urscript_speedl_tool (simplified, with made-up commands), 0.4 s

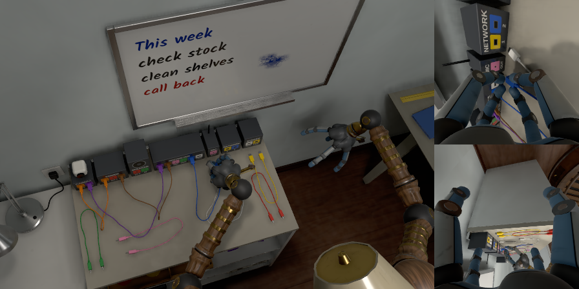R 531 1660 870, -50 86 -6, -52 -36 -77, 195, tips 0 -110 179, 109 0 179, 0 109 179, -109 0 179. L 69 1694 806, -31 67 68, 84 52 -13, 18, tips 0 22 178, 18 0 176, 0 -16 176, -23 -2 178. Base. Camera 1755, 4 88 47, 100 -4 0

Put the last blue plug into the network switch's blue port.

right: speedl(in_tool([0.000, 0.000, 0.000, 0.00, 0.00, 0.00]), a=5)
right: rq_move(0)
right: set_thumb([0.000, 0.000, 0.000])
right: set_index([0.000, 0.000, 0.000])
right: set_middle([0.000, 0.000, 0.000])
right: set_ring([0.000, 0.000, 0.000])
left: speedl(in_tool([0.093, 0.096, -0.040, 0.01, 0.10, 0.03]), a=5)
left: rq_move(255)
left: set_thumb([0.000, -0.008, -0.003])
left: set_index([-0.010, 0.000, -0.005])
left: set_middle([0.000, 0.010, -0.005])
left: set_ring([0.010, 0.000, -0.005])
set_base([0.000, 0.000, 0.000])
